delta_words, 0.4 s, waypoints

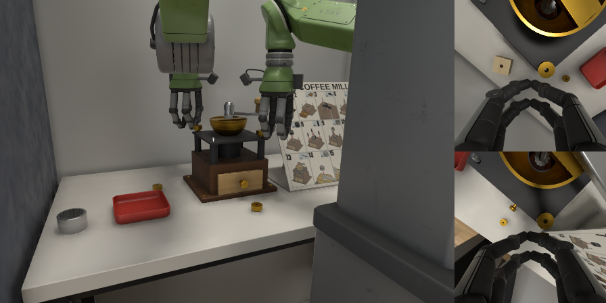R 113 134 681, 0 100 0, 43 0 90, 0, tips 18 -10 144, 18 1 143, -18 6 143, -18 -5 143. L -109 134 825, 0 100 0, -39 0 -92, 0, tips 18 7 145, 18 -6 146, -18 -6 146, -18 7 146. Base. Camera 287, 0 25 97, 100 0 0

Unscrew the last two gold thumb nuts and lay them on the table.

R right 4 up 3 away 7 open 14t500490502i500513503m500512503r500488503 L left 5 up 2 near 8 open 5t500507500i500493500m500493500r500506500
